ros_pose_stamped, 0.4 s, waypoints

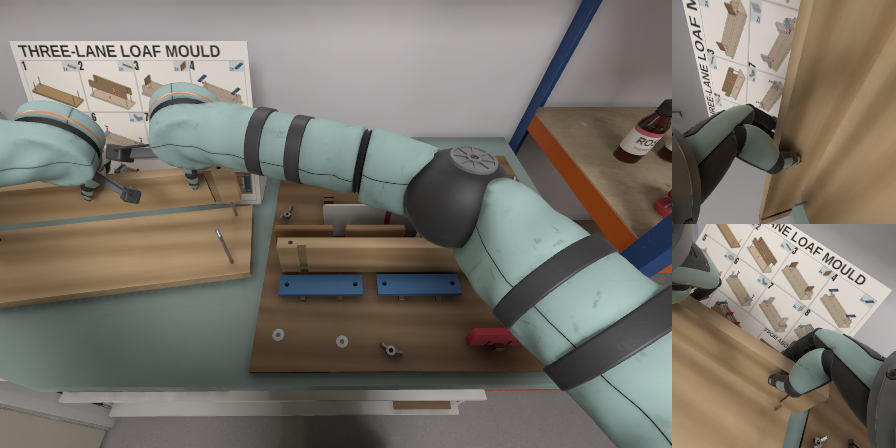R 557 241 122, 2 30 -95, 99 13 6, 15, tips 13 27 104, 18 53 106, 3 56 102. L 536 409 119, -4 55 -83, -99 -14 -5, 14, tips 13 -24 104, 19 -50 105, 2 -51 106. Base. Head 0 40. Camera 165 3 466, 65 0 -76, 0 -100 0
right_pose: {position: {x: 0.5572, y: 0.2405, z: 0.1221}, orientation: {x: -0.649, y: -0.745, z: -0.122, w: 0.094}}
right_gripper: {position: 0.0146}
right_thumb: {thumb_x: 0.0130, thumb_y: 0.0272, thumb_z: 0.1035}
right_index: {index_x: 0.0176, index_y: 0.0529, index_z: 0.1060}
right_middle: {middle_x: 0.0034, middle_y: 0.0559, middle_z: 0.1020}
left_pose: {position: {x: 0.5362, y: 0.4086, z: 0.1188}, orientation: {x: -0.726, y: 0.624, z: 0.204, w: 0.207}}
left_gripper: {position: 0.0136}
left_thumb: {thumb_x: 0.0132, thumb_y: -0.0241, thumb_z: 0.1044}
left_index: {index_x: 0.0187, index_y: -0.0499, index_z: 0.1051}
left_middle: {middle_x: 0.0018, middle_y: -0.0507, middle_z: 0.1056}
base: {forward: 0.0000, left: 0.0000, turn_left: 0.000}
head: {pan: 0.000, tilt: 0.699}

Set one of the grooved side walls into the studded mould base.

right_pose: {position: {x: 0.5570, y: 0.2403, z: 0.0810}, orientation: {x: -0.645, y: -0.748, z: -0.123, w: 0.092}}
right_gripper: {position: 0.0000}
right_thumb: {thumb_x: 0.0172, thumb_y: 0.0592, thumb_z: 0.0865}
right_index: {index_x: 0.0160, index_y: 0.0214, index_z: 0.0891}
right_middle: {middle_x: 0.0034, middle_y: 0.0551, middle_z: 0.1024}
left_pose: {position: {x: 0.5353, y: 0.4080, z: 0.0777}, orientation: {x: -0.730, y: 0.621, z: 0.199, w: 0.204}}
left_gripper: {position: 0.0000}
left_thumb: {thumb_x: 0.0191, thumb_y: -0.0619, thumb_z: 0.0834}
left_index: {index_x: 0.0162, index_y: -0.0285, index_z: 0.0940}
left_middle: {middle_x: 0.0036, middle_y: -0.0376, middle_z: 0.0995}
base: {forward: 0.0001, left: 0.0001, turn_left: 0.000}
head: {pan: -0.001, tilt: 0.699}
